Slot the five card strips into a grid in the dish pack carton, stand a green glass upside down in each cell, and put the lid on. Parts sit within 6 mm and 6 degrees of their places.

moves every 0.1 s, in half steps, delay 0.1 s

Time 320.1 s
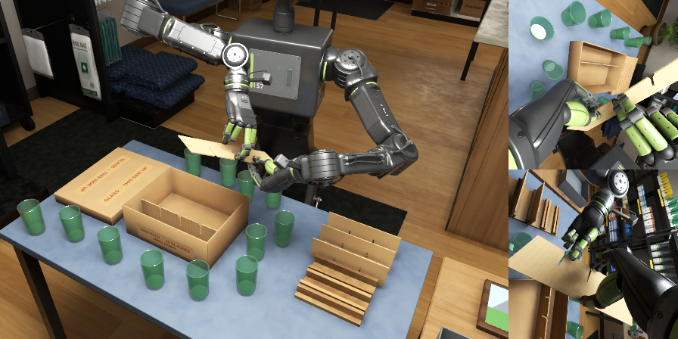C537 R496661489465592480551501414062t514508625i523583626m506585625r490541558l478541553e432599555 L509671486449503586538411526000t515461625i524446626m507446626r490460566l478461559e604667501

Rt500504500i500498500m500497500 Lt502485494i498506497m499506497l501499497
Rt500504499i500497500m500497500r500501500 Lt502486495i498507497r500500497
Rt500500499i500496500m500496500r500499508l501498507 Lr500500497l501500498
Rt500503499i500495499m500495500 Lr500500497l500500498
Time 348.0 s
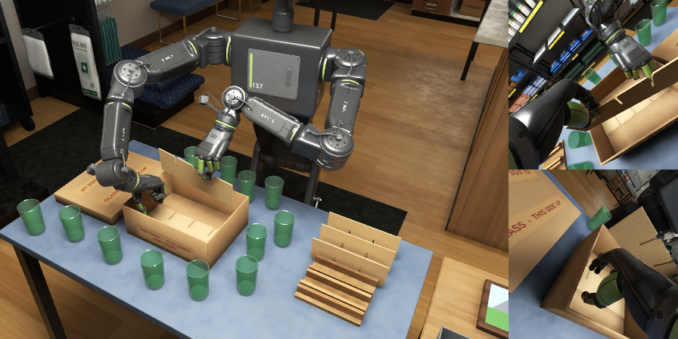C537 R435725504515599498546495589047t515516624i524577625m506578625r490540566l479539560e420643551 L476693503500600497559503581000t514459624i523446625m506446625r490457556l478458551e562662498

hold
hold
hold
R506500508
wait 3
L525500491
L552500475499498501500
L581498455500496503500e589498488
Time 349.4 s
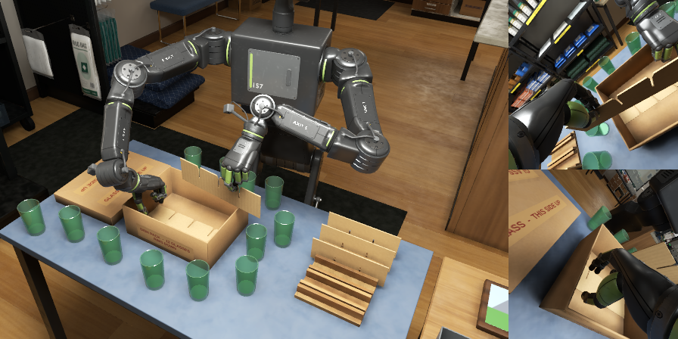C537 R435725504515599498546494588047t515516624i524577625m506578625r490540566l479539560e420643551 L498693489499600497556504583000t514459624i523446625m506446625r490457556l478458551e587662496

L610498439499496499500
L612498438499496499500e603480534
L610498439500496500500t500488496i499506498m500506497
L609496438500494500500
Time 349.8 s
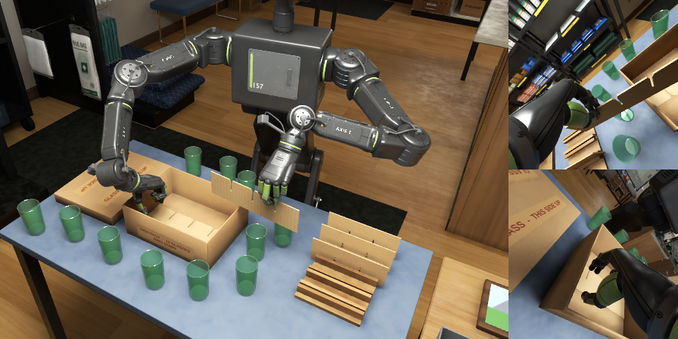C537 R435725504515599498546494589047t515516624i524577625m506578625r490540566l479539560e420643551 L522692475499600496554504584000t514459624i523446625m506446625r490457556l478458551e614659502

L610498436500494500500
L610498436499496501500
L612498438499496501500
L610498439499494501500
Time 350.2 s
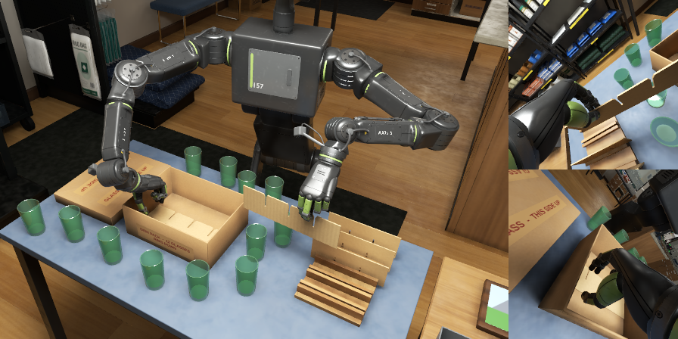C537 R436725504515599498546494589047t515516624i524577625m506578625r490540566l479539560e420643551 L549691458498600496551505586000t514459624i523446625m506446625r490457556l478458551e637652517

L607496439
L603500443500496500500e510492510
L593506448497496500500e500498500
L563526466e488508486
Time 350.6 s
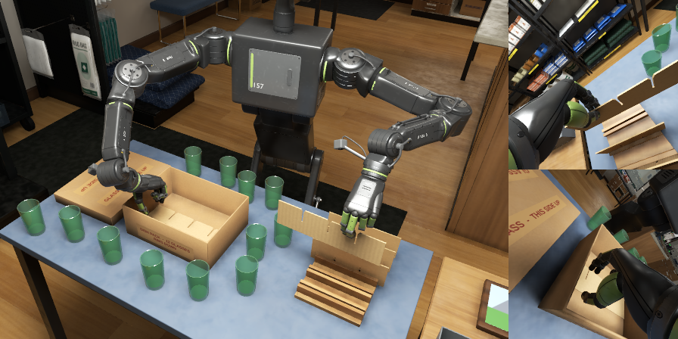C537 R436725504515599498546494589047t515516624i524577625m506578625r490540566l479539560e420643551 L572691444497600495548506588000t514459624i523446625m506446625r490457556l478458551e644648525

L531548485500498500500
L510558498
L502564504
L499566504499500499500
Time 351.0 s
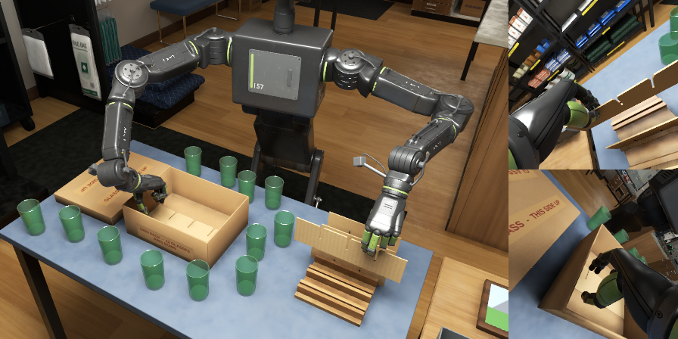C537 R436725504515599498546494589047t515516624i524577625m506578625r490540566l479539560e420643551 L579701440497600495547506588000t514459624i523446625m506446625r490457556l478458551e644650526

L499564504
L499552504
L499536504
L500518506
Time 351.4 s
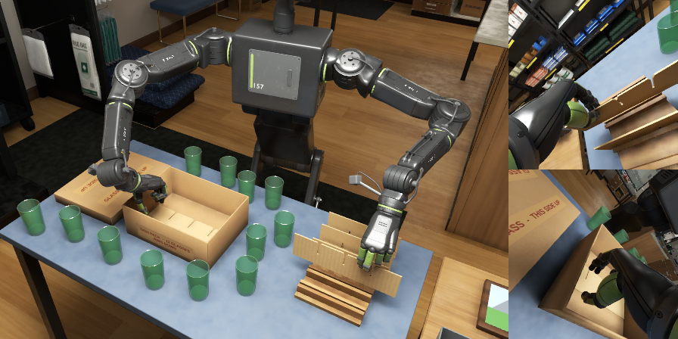C537 R436725504515599498546494589047t515516624i524577625m506578625r490540566l479539560e420643551 L579713440497600495547506588000t514459624i523446625m506446625r490457556l478458551e643653525

hold
hold
hold
L499498504
L497496503499500499500
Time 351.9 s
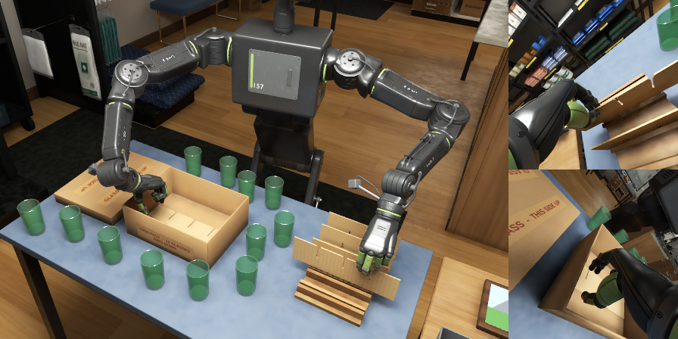C537 R436725504515599498546494589047t515516624i524577625m506578625r490540566l479539560e420643551 L579715440497600495547506588000t514459624i523446625m506446625r490457556l478458551e643654525

L496494504498500496500
L496492507498498493500
L496492507496498493500
L494496506497498494500
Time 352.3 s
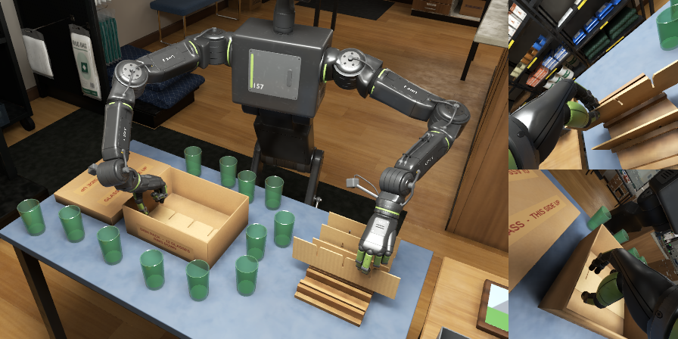C537 R436725504515599498546494589047t515516624i524577625m506578625r490540566l479539560e420643551 L579713440501600493547505588000t514459624i523446625m506446625r490457556l478458551e643654525

L497502503498498496500
L499508504
L500512506
L500512506
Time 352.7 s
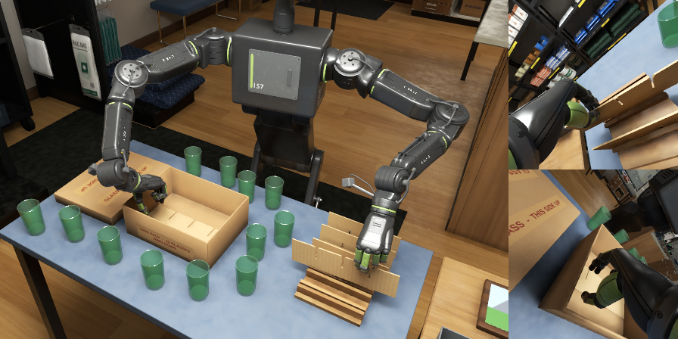C537 R436725504515599498546494589047t515516624i524577625m506578625r490540566l479539560e420643551 L578714441503600492546505589000t514459624i523446625m506446625r490457556l478458551e643654524

L499512504
L500512503
L502512504
L502512504
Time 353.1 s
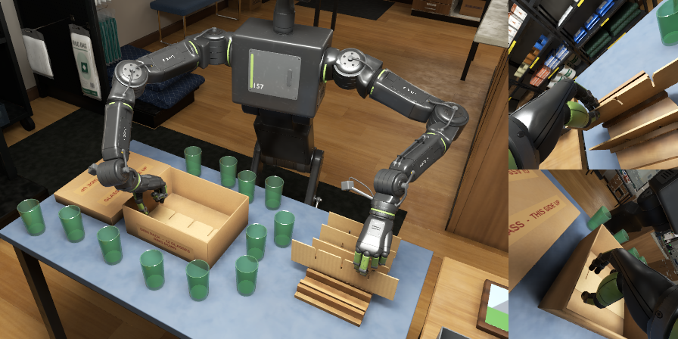C537 R436725504515599498546494589047t515516624i524577625m506578625r490540566l479539560e420643551 L578717440503600492546505589000t514459624i523446625m506446625r490457556l478458551e642655524

L502512504500500503500
L497500506500500500500
L499500507
hold
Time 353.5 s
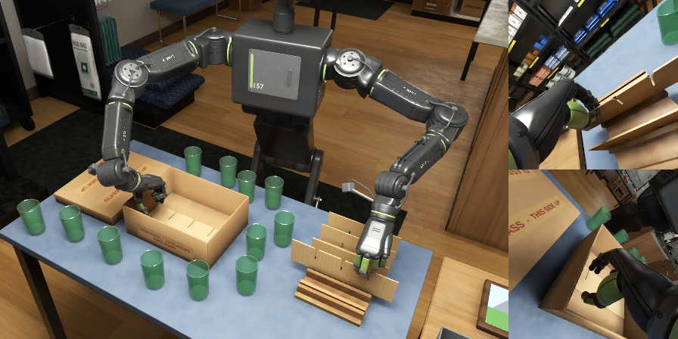C537 R436725504515599498546494589047t515516624i524577625m506578625r490540566l479539560e420643551 L578717441503600492546505589000t514459624i523446625m506446625r490457556l478458551e642655524

hold
L502500504
Lt502489496m499507497
hold
L502498504500500503500
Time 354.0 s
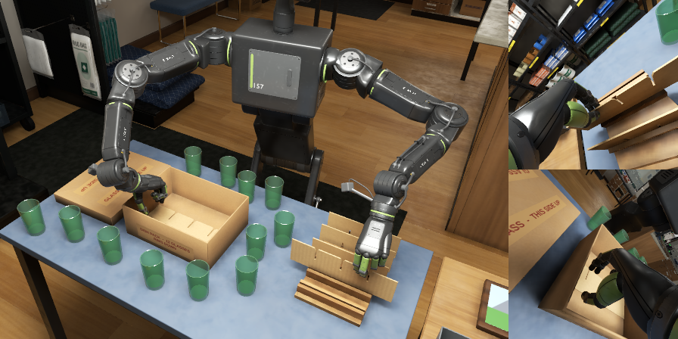C537 R436725504515599498546494589047t515516624i524577625m506578625r490540566l479539560e420643551 L578717441503600493546505589000t514460624i523446625m506446625r490457556l478458551e642655524

L503494503502500504500
L501486501502500504500
L501480501503500506500
L503480503503500506500
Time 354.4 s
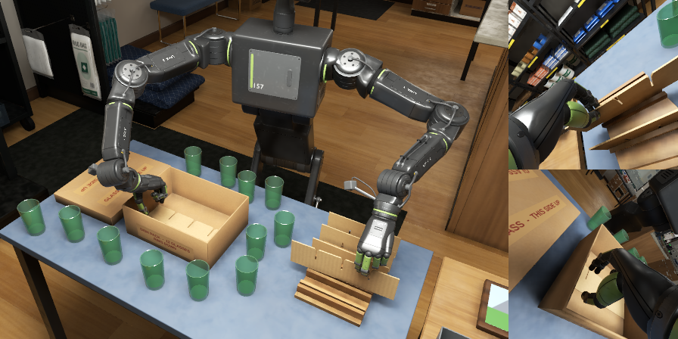C537 R436725504515599498546494589047t515516624i524577625m506578625r490540566l479539560e420643551 L578715440499600495546505589000t514460624i523446625m505446625r490457556l478458551e643654525

L503486503503500506500
L500492503
hold
hold
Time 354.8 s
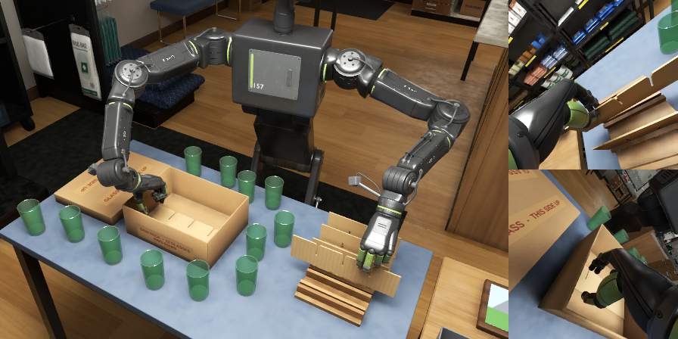C537 R436725504515599498546494589047t515516624i524577625m506578625r490540566l479539560e420643551 L579712440497600496546505589000t514460624i523446625m505446625r490457556l478458551e643653525

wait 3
L497500506
hold
Lt500488496
hold
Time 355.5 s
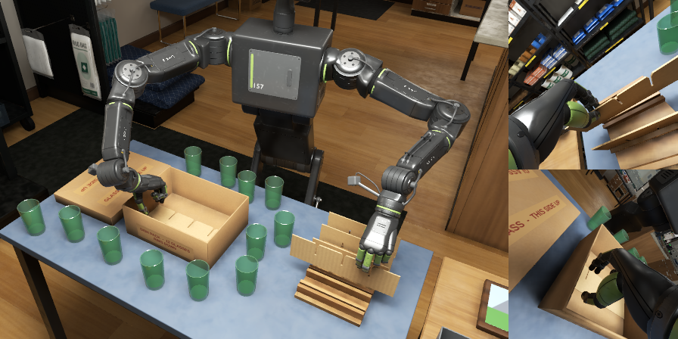C537 R436725504515599498546494589047t515516624i524577625m506578625r490540566l479539560e420643551 L578712440497600496546505589000t514460624i523446625m505446625r490457556l478458551e643654525

hold
hold
L499500504499500499500
L499500504496502496500
L499502504496502493500
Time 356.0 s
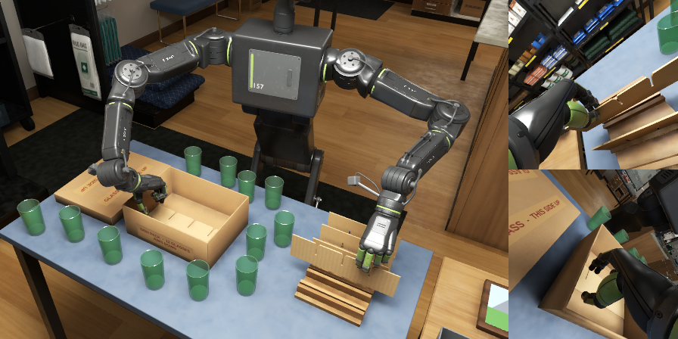C537 R436725504515599498546494589047t515516624i524577625m506578625r490540566l479539560e420643551 L578712440498600495546505588000t514460624i523446625m505446625r490457556l478458551e643654525

L499502504497502492500
L496502504496502493500
L496504504496502493500
L499508504
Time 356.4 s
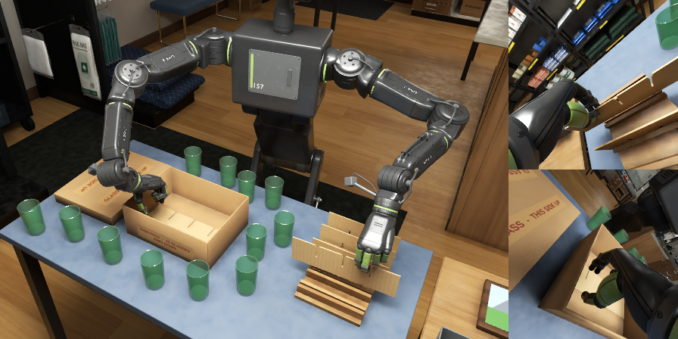C537 R436725504515599498546494589047t515516624i524577625m506578625r490540566l479539560e420643551 L578713440503600492548505587000t514460624i523446625m505446625r490457556l478458551e642654524

L500510503
L502512504
L500512506
L500512506
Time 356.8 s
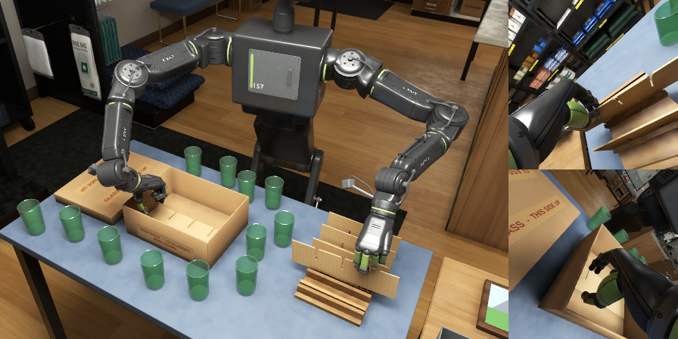C537 R436725504515599498546494589047t515516624i524577625m506578625r490540566l479539560e420643551 L578715440504600492549505587000t514460624i523446625m505446625r490457556l478458551e642655524

L500512503
L500512503
L502512504500500503500
L502512504
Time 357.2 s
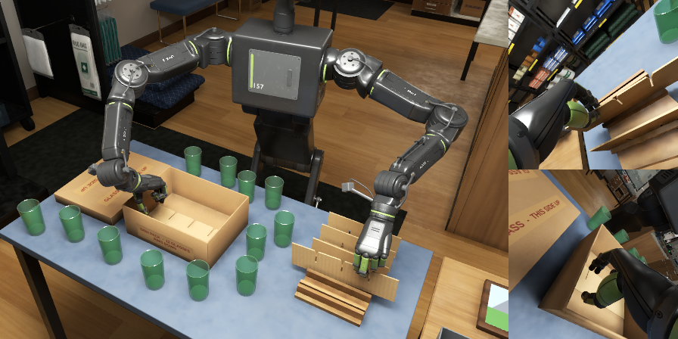C537 R436725504515599498546494589047t515516624i524577625m506578625r490540566l479539560e420643551 L578717440504600492549505587000t514460624i523446625m505446625r490457556l478458551e642656524

L503512503500500503500
L502512504502500504500
L502512504502500504500
L500510503502500504500
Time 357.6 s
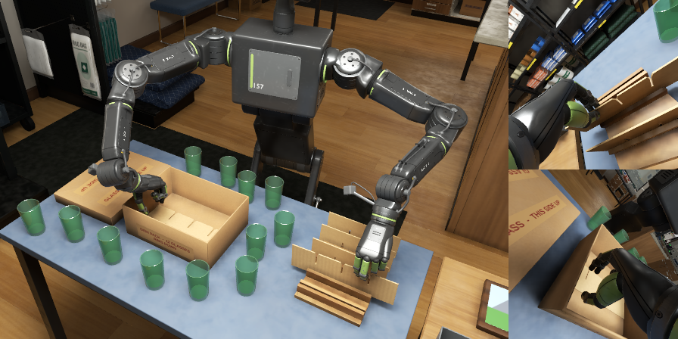C537 R436725504515599498546494589047t515516624i524577625m506578625r490540566l479539560e420643551 L578720440501600493548505587000t514460624i523446625m505446625r490457556l478458551e642656524

L500510503503500503500
L502508504503500503500
L500506506500500503500
hold
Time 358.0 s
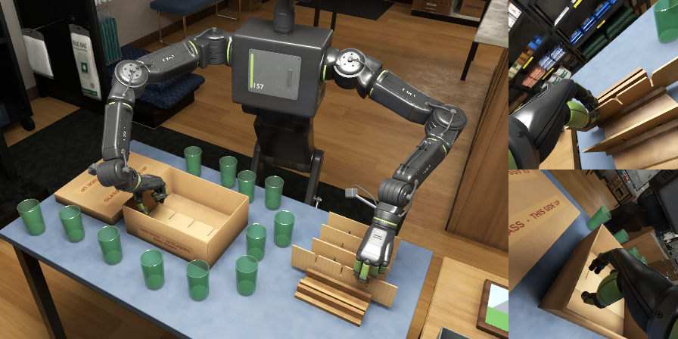C537 R436725504515599498546494589047t515516624i524577625m506578625r490540566l479539560e420643551 L578722440499600495549505587000t514460624i523446625m505446625r490457556l478458551e642657524

hold
Lt501489496i499505498m500506497
Lt500495498i500502499m500503498
Lt500501500i500499500m500499500
Lt500502500i500498500m500497500
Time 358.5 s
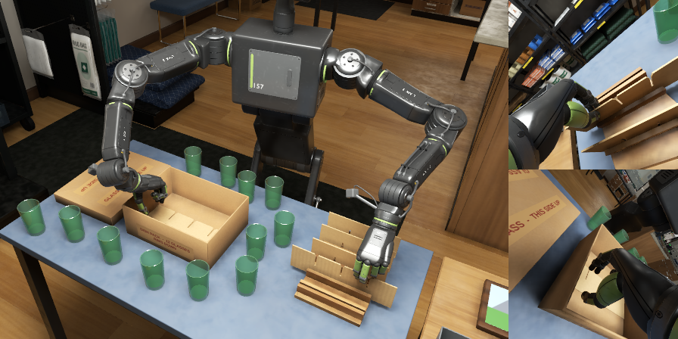C537 R436725504515599498546494589047t515516624i524577625m506578625r490540566l479539560e420643551 L579722440498600495549505587000t514461624i524446625m506446625r490457556l478458551e642657524

Lt500504500i500496500m500496500
Lt500510500i500490500m500490500r500502502l500501502
Lt501509500i500492500m500492500r500501504l500501503
Lt501506500r500502507l501503504
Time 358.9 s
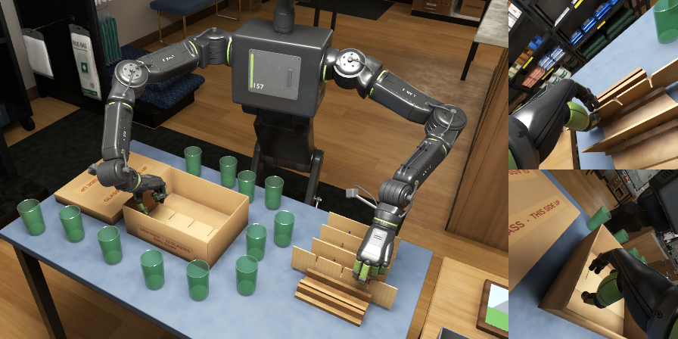C537 R436725504515599498546494589047t515516624i524577625m506578625r490540566l479539560e420643551 L579722440498600495549505587017t514469625i524437625m506437625r490458558l478459553e642657524

L500502503l501501505
Lm501500501r500500504l500500503
Lr500500502l500500503
Lr500500502
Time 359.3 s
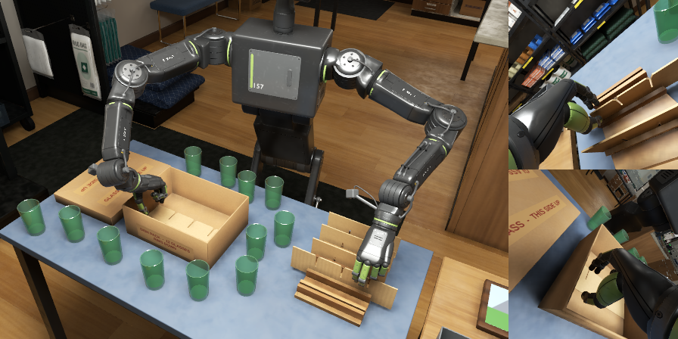C537 R436725504515599498546494589047t515516624i524577625m506578625r490540566l479539560e420643551 L579722440498600495549505587020t515471624i523436625m506436625r490459563l478460557e642657524

hold
L500498506r500500502l500500502
L500496506r500501501
L499480504r500501501
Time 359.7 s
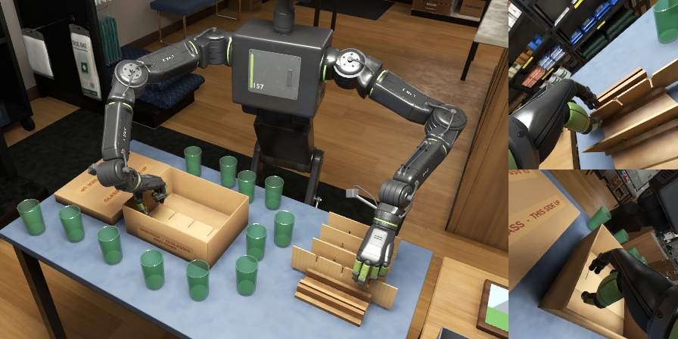C537 R436725504515599498546494589047t515516624i524577625m506578625r490540566l479539560e420643551 L579722440498600495549505587020t515471624i523436625m507436626r490459565l478461559e642657524

L499460504
L500444503
L500438503
L499444504
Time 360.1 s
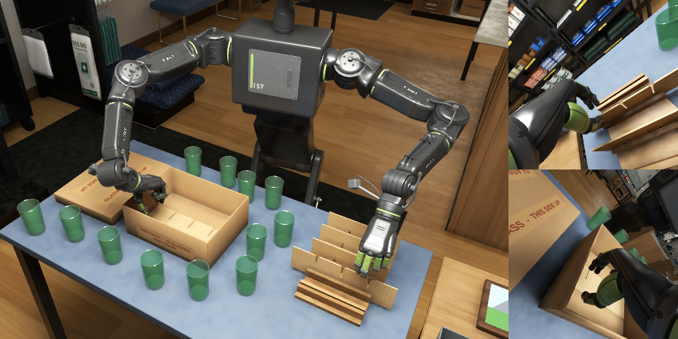C537 R436725504515599498546494589047t515516624i524577625m506578625r490540566l479539560e420643551 L579711440498600495549506587020t515471624i523436625m507436626r490460566l478461560e643653525

L500458506
L502476504
L500492503
hold
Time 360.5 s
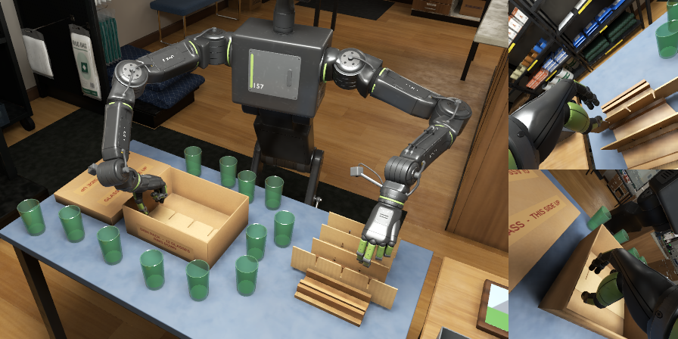C537 R436725504515599498546494589047t515516624i524577625m506578625r490540566l479539560e420643551 L579705440498600495549505587020t515471624i523436625m507436626r490460566l478461560e644652525

hold
R502500507t500499500i500501500m500501500
R507498507t500487500i500513500m500513500
R517496505500500503500t500479500i500520500m500520500
R526494502500500506500t500482500i500518500
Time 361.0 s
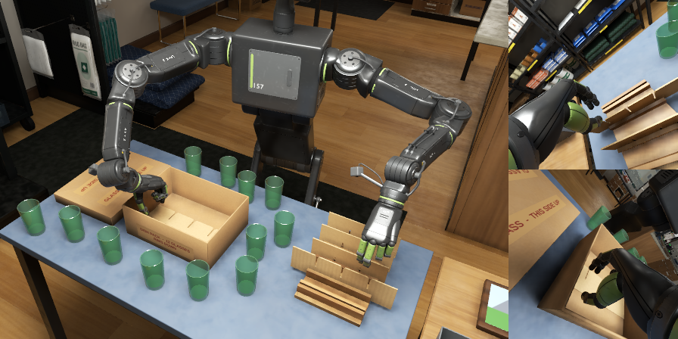C537 R436725504515599498546494589052t515513625i524580625m506581625r490540566l479539560e420643551 L579705440498600495549505587020t515471624i523436625m507436626r490460566l478461560e644652525

R533494501502500507500
R538494500503500506500m500503500
R538494500503500506500
R537492499
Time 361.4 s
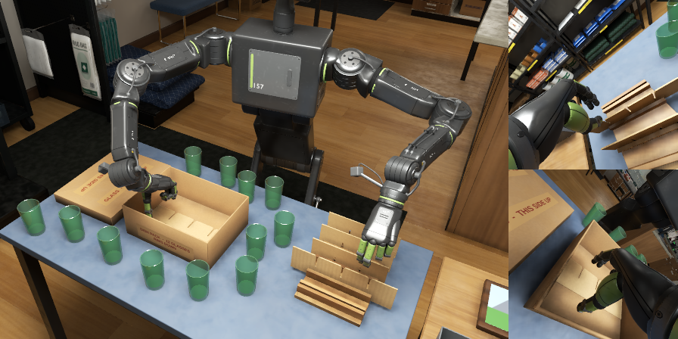C537 R443724503511599500546495589088t515495625i524598625m506598625r490540566l479539560e423642548 L579705440498600495549505587020t515471624i523436625m507436626r490460566l478461560e644652525

R538492500500500506500
R535492500502500507500
R535492500503500506500
R537494502502502504500
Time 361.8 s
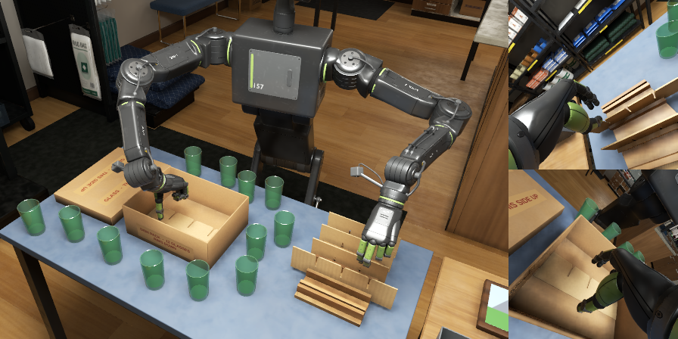C537 R452722501506600501546496588088t515495625i524598625m506598625r490540566l479539560e427640545 L579705440498600495549505587020t515471624i523436625m507436626r490460566l478461560e644652525

R538494500500502506500
R533494501500500506500
R528494499502500504500
R517496502
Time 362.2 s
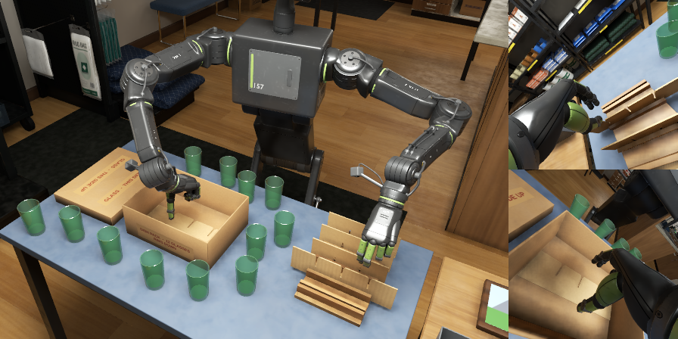C537 R460720500502600502547497588088t515495625i524598625m506598625r490540566l479539560e431639542 L579705440498600495549505587020t515471624i523436625m507436626r490460566l478461560e644652525

R507498504
hold
hold
R499502507
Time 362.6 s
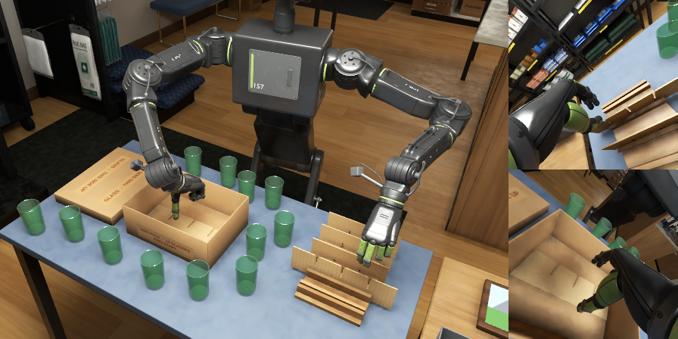C537 R462720500502600503547497588088t515495625i524598625m506598625r490540566l479539560e431638542 L579705440498600495549505587020t515471624i523436625m507436626r490460566l478461560e644652525

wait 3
R496502507
R493502507
hold
hold
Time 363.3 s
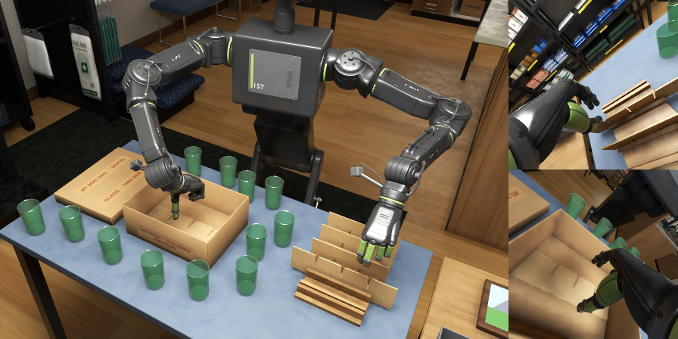C537 R461720500502600503547497588088t515495625i524598625m506598625r490540566l479539560e431639542 L579705440498600495549505587020t515471624i523436625m507436626r490460566l478461560e644652525

hold
R500510506500498503500
R499522507
R499536507
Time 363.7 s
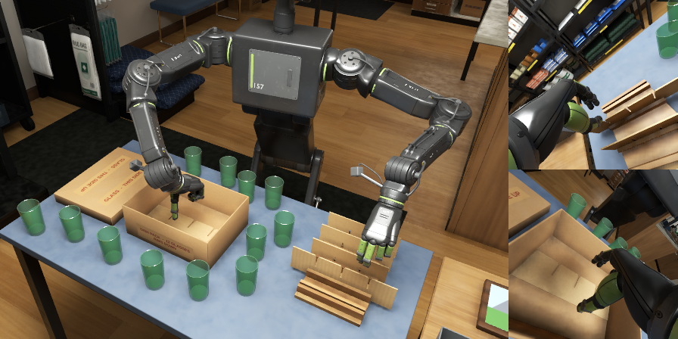C537 R461721500501600503547497588088t515495625i524598625m506598625r490540566l479539560e431639541 L579705440498600495549505587020t515471624i523436625m507436626r490460566l478461560e644652525

R499546507
R497550509499498501500
R497552509
R499548507
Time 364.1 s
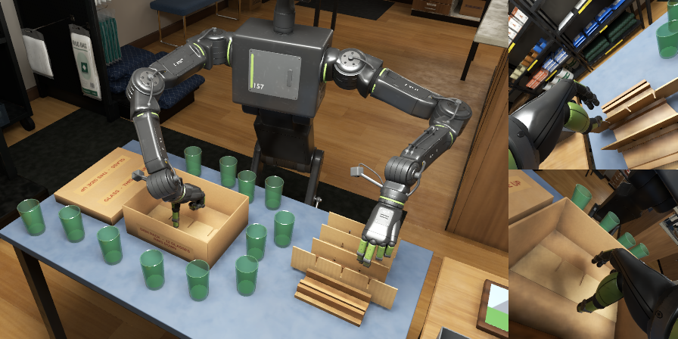C537 R461730500501600503546497589088t515495625i524598625m506598625r490540566l479539560e433645540 L579705440498600495549505587020t515471624i523436625m507436626r490460566l478461560e644652525

R499542507
R500530508
R499518510
R499508507
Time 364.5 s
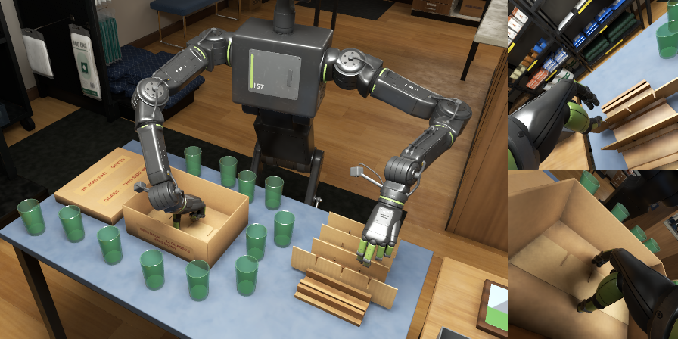C537 R462739500501600503546497589088t515495625i524598625m506598625r490540566l479539560e436652539 L579705440498600495549505587020t515471624i523436625m507436626r490460566l478461560e644652525

R499504507
R499502507
hold
hold
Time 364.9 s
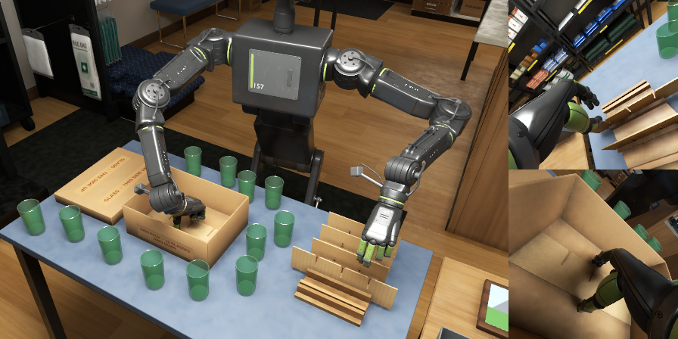C537 R461740500501600503546497589088t515495625i524598625m506598625r490540566l479539560e437652539 L579705440498600495549505587020t515471624i523436625m507436626r490460566l478461560e644652525

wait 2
R499504507
R497506509
R497506509
L499500504
hold
